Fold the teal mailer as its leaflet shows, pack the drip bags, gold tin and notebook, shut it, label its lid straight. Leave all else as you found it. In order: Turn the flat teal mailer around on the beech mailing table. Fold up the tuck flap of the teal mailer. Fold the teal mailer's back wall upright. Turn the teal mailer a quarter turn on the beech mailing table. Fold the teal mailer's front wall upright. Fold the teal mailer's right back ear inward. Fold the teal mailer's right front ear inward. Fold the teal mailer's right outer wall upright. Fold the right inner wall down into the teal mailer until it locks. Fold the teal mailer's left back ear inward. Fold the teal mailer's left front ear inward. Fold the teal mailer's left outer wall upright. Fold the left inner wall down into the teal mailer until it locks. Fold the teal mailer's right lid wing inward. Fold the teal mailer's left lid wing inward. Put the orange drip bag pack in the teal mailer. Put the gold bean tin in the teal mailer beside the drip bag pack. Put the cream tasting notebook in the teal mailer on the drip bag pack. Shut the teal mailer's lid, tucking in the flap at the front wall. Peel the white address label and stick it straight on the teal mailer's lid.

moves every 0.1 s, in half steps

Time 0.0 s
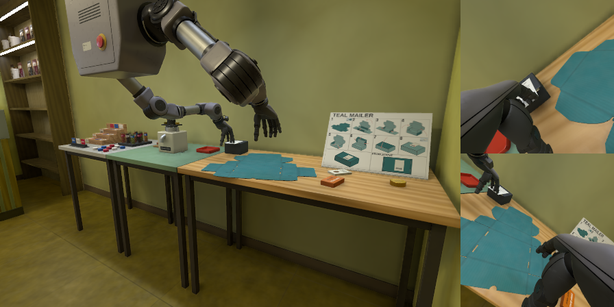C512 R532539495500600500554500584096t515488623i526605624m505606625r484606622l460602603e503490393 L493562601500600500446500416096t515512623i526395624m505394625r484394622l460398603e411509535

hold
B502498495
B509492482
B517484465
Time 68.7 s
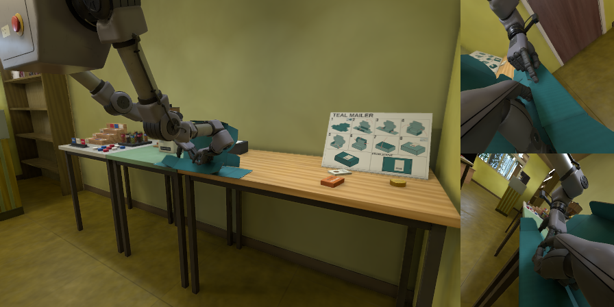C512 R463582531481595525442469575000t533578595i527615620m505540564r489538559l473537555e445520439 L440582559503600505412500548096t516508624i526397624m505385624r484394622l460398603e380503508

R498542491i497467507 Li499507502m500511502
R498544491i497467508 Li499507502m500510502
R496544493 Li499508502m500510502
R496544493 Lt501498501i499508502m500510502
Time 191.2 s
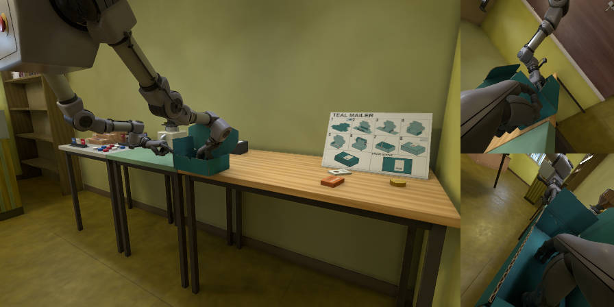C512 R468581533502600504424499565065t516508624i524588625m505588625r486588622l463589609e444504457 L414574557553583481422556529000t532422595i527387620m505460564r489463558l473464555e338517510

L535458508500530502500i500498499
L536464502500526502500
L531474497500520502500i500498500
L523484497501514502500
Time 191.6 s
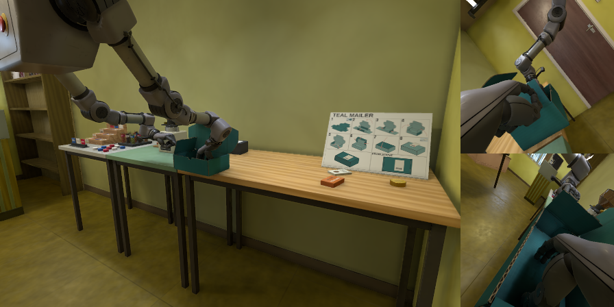C512 R468581533502600504424499565065t516507624i524588625m505588625r486588622l463589609e444504457 L421565559547583471429555543000t532422595i527388621m505460564r489463558l473464555e351509519

L512494495i500499500
L503500495500502502500
hold
Li500499499
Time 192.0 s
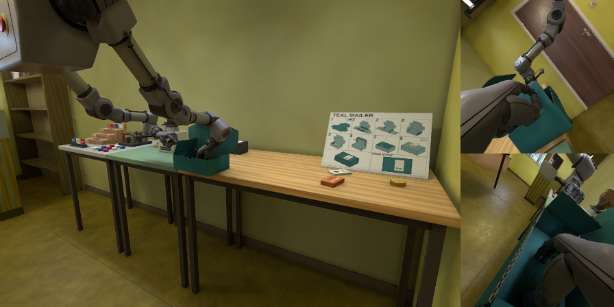C512 R468581533502600504424499564065t516507624i524588625m505588625r486588622l463589609e444504457 L422564559546584470430555546000t532422595i527388621m505460564r489463558l473464555e353507520

Li500500499
Lt500506508i500501501m500501504r500500501
Lt498526523i500502502m500501522r501505512l501502505
Lt490562532i499505504m500474553r500491546l501502527
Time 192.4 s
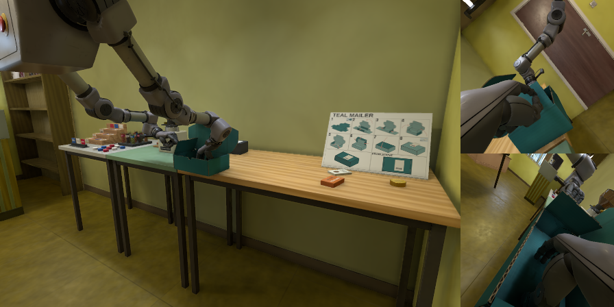C512 R467581533502600504424499564065t516507624i524588625m505588625r486588622l463589609e444504457 L422564559546584470430555546000t532428603i527388621m505461570r489464561l473465555e353507520

Lt488571524i499507503m500441556r497453562l496478550
Lt485564507i499506502r495435550l488439545
Lt490538497m500455511r495439520l487435524
Lt494520496m500480500l491457501
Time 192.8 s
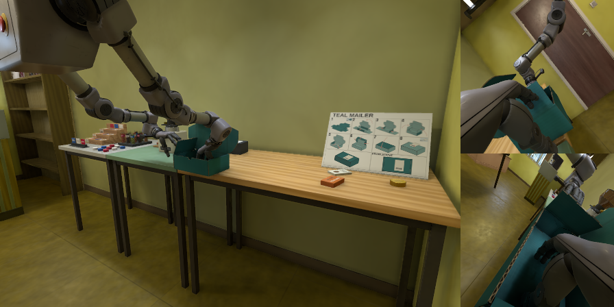C512 R468581533502600504424499564065t516507624i524588625m505588625r486588622l463589609e444504457 L422564559546584470430555546088t517503625i526397625m505404626r485408624l464416610e353507520

Li500497499m500490499r499486498l497485495
Li500496499l499494497
Lm500494499
Lt500501500m500494499
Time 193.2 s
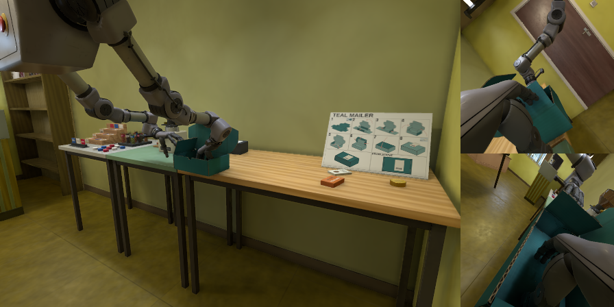C512 R467581533502600504424499564065t516507624i524588625m505588625r486588622l463589609e444504457 L422564559546584470430555546096t515512623i526397625m505397626r484394622l461400604e353507520

Li500496499m500494499
L504502493501502502500t500496501i500501500m500499499r500503500
L513500491503504505500t500489503i500504501m500501500r500504500l500501501
L522498485506504508500t500479504i499509503m500504501r500505500l501502502
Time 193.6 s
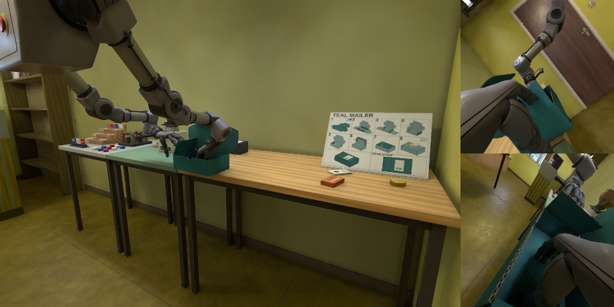C512 R467581533502600504424499564065t516507624i524588625m505588625r486588622l463589609e444504457 L423564559544585470430553547095t515509624i525400626m505398625r484397622l461399604e354507520

L531500483509506513500t500470503i499512502m500506501
L535502482509506514500t500474501i499510502m500505501r500504500l501503502
L535502484507506512500t501474497i499513501m500506500
L524506485506504510500t501487497i500507500r500504500l501503502
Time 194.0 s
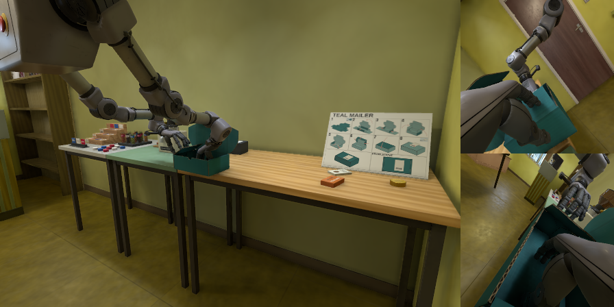C512 R467581533502600504424499564065t516507624i524588625m505588625r486588622l463589609e444504457 L429564556536589473428545553053t515477627i524413629m505405626r485401622l461403606e360507517

L519508488506502508500t500515498i500506496m500512499r501517500l502508503
L516510492504500507500t499520499i500499495m500509499r501513500l502509503
L516512492505500505500t499521500i501494496m500503500r501506500l501506502
L514512493505500505500t499507499i501495497m500501500r500501500l501504501
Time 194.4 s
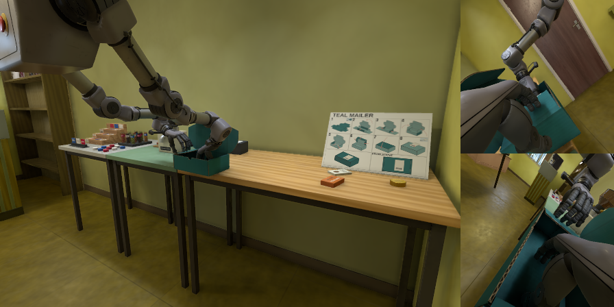C512 R468581533502600504424499564065t516508624i524588625m505588625r486588622l463589609e444504457 L433565555532592476427540555059t515490625i524416624m505415625r486415622l463412609e364506516

L510512492504500507500t500506500i500495501m500495501r500496500l500499500
L512510493504498507500t500502500i500499502m500497501r500499500l500499500
L512512493504498507500t500503500i500498502m500494501r500497500l500499500
L512512493504500507500t500499500i500502501m500499501r500501500l500501500
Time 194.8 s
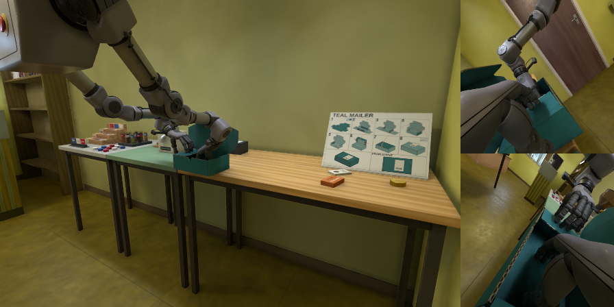C512 R468581533502600504424499564065t516508624i524588625m505588625r486588622l463589609e444504457 L436567555528594479425535556068t515494625i524412625m505411626r486412622l463411609e367506515

L512510493506500508500t500499500m500501500
L511512496506500508500t500498500i500503500m500504500r500502499l501503500
L509516496506500510500t500498500i500501500m500500499r500503500
L510516500506500510500t501487500i500506500m500503500r500504500l501504500
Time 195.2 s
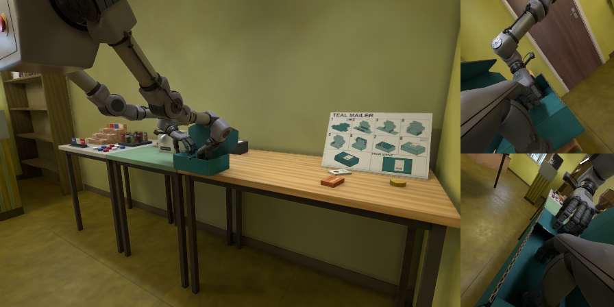C512 R468581533502600504424499564065t516508624i524588625m505588625r486588622l463589609e444504457 L438569554523596483423529557065t515493625i524414626m505412625r486414622l464415609e371504514

L510518502508500510500t501475497i499512499m500506499r500504500l501503500
L507520506508500510500t501484499i499508500m500505500
L505518503508500510500t500492499i499508500m500506500r500503500l501503500
L506518501508500510500t499497500r501506500l501505500
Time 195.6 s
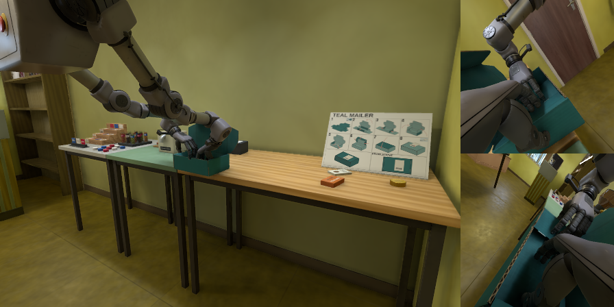C512 R467581533502600504424499565065t516507624i524587625m505588625r486588622l463589609e444504457 L440572556516598488421520558047t517480624i524420625m505417625r486418622l465418609e376500516

L504516501506500508500t498495499i500507499m500505499r501508500l502507500
L500514502506500508500t499493499i500506499m500505500r501507500l501507500
L498512501506500508500t499492499r500505500
L498512501504500507500i500505500m500503500r500503500l501503500
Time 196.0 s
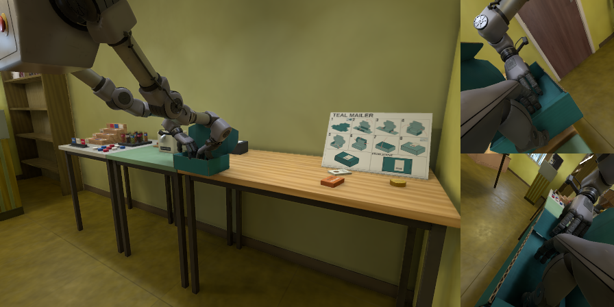C512 R468581533502600504424499565065t516508624i524588625m505588625r486588622l463589609e444504457 L440575557510599492421512559039t516478624i523424625m505423625r487426622l466426609e378498516

L496510501505500505500t499492499i500506500m500503500r500503500l501503500
L496508501505500505500t500492499i500506500m500504500
L494508499505500505500t500491498i500507499m500504499r500502499l501503500
L494508501503500505500t500490498i500508499m500504499r500502499l501503500
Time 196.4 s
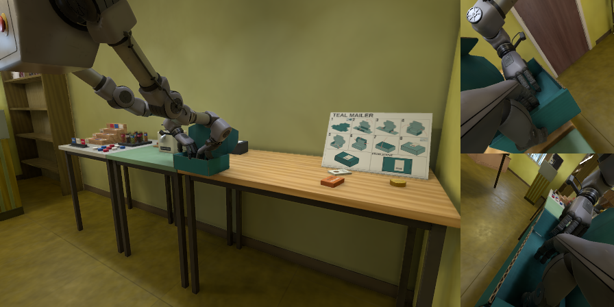C512 R468581533502600504424499565065t516507624i524588625m505588625r486588622l463589609e444504457 L439576558506600496420507560031t516473623i523428625m505427625r487428622l467429609e380497516

L494508499503498505500t500489497i500509498m500505499l501503500
L494506501t500490498i500509499r500501500
L495506497501500502500t500490498i500509498m500504500l500502500
L494506499501500502500t500489498m500503500r500501500l500502500
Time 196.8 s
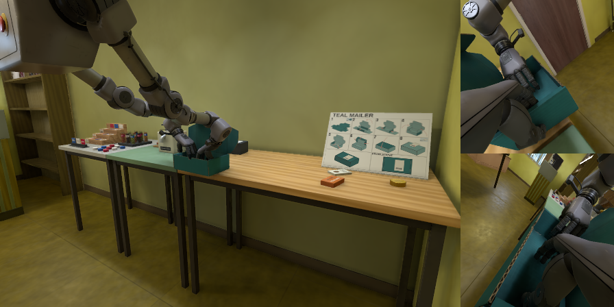C512 R467581533502600504424499565065t516507624i524588625m505588625r486588622l463589609e444504457 L438577559503600498420504560021t515467622i522432625m505431624r487430621l468432609e380497516

L494506499501500502500t500489497i499510497m500505499r500501500l501503500
L494506499501500502500t500488497i499511498m500505499
L494506499t500487496i499512497m500506498r500502500
Lt500486496i499513497l500501500
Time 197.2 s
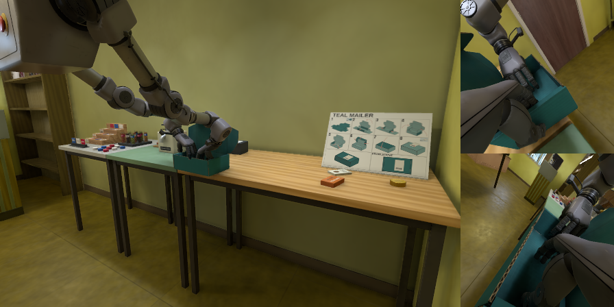C512 R468581533502600504424499565065t516508624i524588625m505588625r486588622l463589609e444504457 L438577559502600499420502560019t515466623i522432625m505432624r487431621l468435609e380497516

Lt501485495i499514496m500507498l500501500
L494508499t501484494r500502500l500501500
L492508498t501482494i499515496m500508498l500501500
L492508498
